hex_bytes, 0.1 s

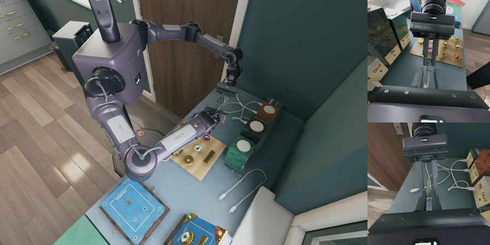R 187 724 617, 35 57 74, 91 0 -42, 11. L 203 724 649, -35 57 -74, -90 0 43, 27. Base. Camera 835, 0 80 60, 100 0 0

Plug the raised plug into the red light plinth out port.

800800800800800800FFF8017FB829800800800C21800800800
